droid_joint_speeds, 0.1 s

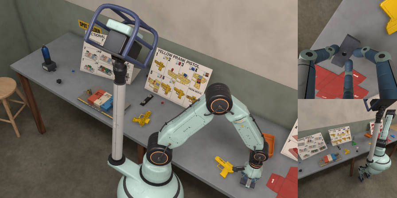R joints 60 27 116 14 34 -82, 199 -386 78, 1 0 -100, 98 17 1, 28, tips 0 -26 147, 15 13 144, -15 12 145. Torso joints 254. Base. Camera -780 -473 1444, 59 42 -68, 58 -82 0

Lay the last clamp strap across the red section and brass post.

[-0.31, -0.59, 0.43, 0.02, 0.15, 0.39, 0.91, 0.000, 0.000, 0.000, 0.004, -0.012, 0.003, 0.000, 0.000, 0.000, 0.000, 0.000, 0.000, 0.00]
